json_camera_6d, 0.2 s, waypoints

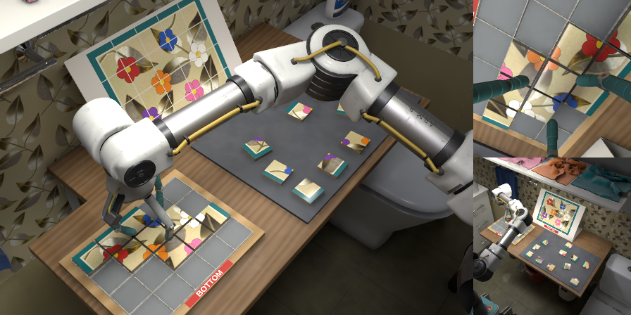R -161 129 958, 10 58 81, -74 -50 45, 70, tips 0 -41 200, 36 21 200, -36 21 199. Base. Camera 859, 1 -67 -74
{"arm": {"position": [-0.161, 0.129, 0.958], "rotation": [-0.660, 0.648, -0.380, -0.745, -0.496, 0.446], "gripper": 0.070, "thumb": [0.000, -0.041, 0.200], "index": [0.036, 0.021, 0.200], "middle": [-0.036, 0.021, 0.199]}, "base": [0.000, 0.000, 0.000]}

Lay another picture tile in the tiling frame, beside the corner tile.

{"arm": {"position": [-0.109, 0.080, 0.998], "rotation": [-0.654, 0.642, -0.401, -0.751, -0.486, 0.446], "gripper": 0.070, "thumb": [0.000, -0.041, 0.200], "index": [0.036, 0.021, 0.200], "middle": [-0.036, 0.021, 0.199]}, "base": [0.000, 0.000, 0.000]}
